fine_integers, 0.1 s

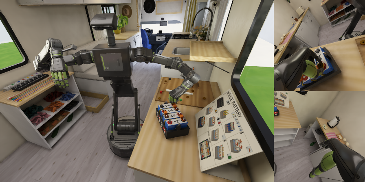R 380 -210 382, 0 -1 -100, 92 39 0, 96, tips 15 -12 123, 21 106 124, 4 106 125, -13 107 122, -28 104 102. L 287 462 134, 1 0 -100, -24 97 0, 9, tips 14 -29 124, 16 -62 126, 7 -44 69, -10 -42 62, -21 -40 56. Base. Camera 1005 282 726, -82 -10 -56, -7 100 -7
37995,-21015,38196,17297,26143,-78,9600,1497,-1206,12306,2110,10566,12423,396,10634,12532,-1253,10670,12162,-2814,10437,10222,28687,46173,13430,-3732,31126,-65,883,1405,-2948,12408,1648,-6241,12560,673,-4421,6914,-970,-4213,6151,-2145,-4043,5561,0,0,0

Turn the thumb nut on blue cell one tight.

38014,-20985,38196,17296,26139,-70,9600,1492,-1200,12307,2112,10562,12425,393,10631,12533,-1256,10666,12164,-2816,10434,10224,28712,46200,13405,-3730,31127,-63,0,1043,-4601,12055,2108,-4791,12111,668,-4419,6879,-974,-4212,6167,-2099,-4049,5518,23,3,0
